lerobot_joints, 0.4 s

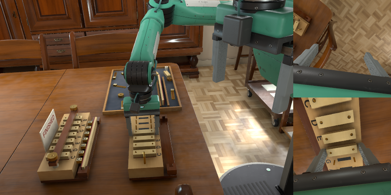R joints 96 10 -109 82 -81 74 -11, 607 32 67, 0 0 -100, 99 -14 0, 77. L joints 124 66 -92 104 111 -114 62, 483 400 388, 0 -1 -100, -33 94 0, 110. Torso joints 541. Base. Camera 685 733 576, -12 -87 -48, -98 17 -6
{"right_j1.pos": 96.4, "right_j2.pos": 9.5, "right_j3.pos": -108.7, "right_j4.pos": 82.3, "right_j5.pos": -81.2, "right_j6.pos": 73.6, "right_j7.pos": -11.3, "right_grip.pos": 70, "left_j1.pos": 123.7, "left_j2.pos": 66.5, "left_j3.pos": -91.9, "left_j4.pos": 104.2, "left_j5.pos": 111.5, "left_j6.pos": -114.1, "left_j7.pos": 61.6, "left_grip.pos": 100, "t1.pos": 540.8, "forward.pos": 0.0, "left.pos": 0.0, "turn_left.pos": 0.0}

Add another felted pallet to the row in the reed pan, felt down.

{"right_j1.pos": 97.2, "right_j2.pos": 9.7, "right_j3.pos": -108.2, "right_j4.pos": 82.7, "right_j5.pos": -80.8, "right_j6.pos": 74.3, "right_j7.pos": -11.1, "right_grip.pos": 75, "left_j1.pos": 123.8, "left_j2.pos": 66.5, "left_j3.pos": -91.9, "left_j4.pos": 104.2, "left_j5.pos": 111.5, "left_j6.pos": -114.1, "left_j7.pos": 61.6, "left_grip.pos": 100, "t1.pos": 540.9, "forward.pos": 0.1, "left.pos": -0.1, "turn_left.pos": 0.0}
